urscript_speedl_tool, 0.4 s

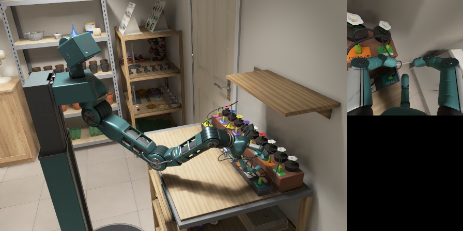R 323 659 918, 80 47 -39, -39 -9 -92, 40, tips 0 -29 137, 24 14 137, -24 14 137. Base. Camera 808, -2 43 90, 100 5 0

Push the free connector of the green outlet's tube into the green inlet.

speedl(in_tool([0.002, 0.025, -0.033, 0.01, -0.01, 0.02]), a=5)
rq_move(152)
set_thumb([0.000, -0.009, 0.013])
set_index([0.007, 0.002, 0.010])
set_middle([-0.007, 0.003, 0.010])
set_base([0.000, 0.000, 0.000])
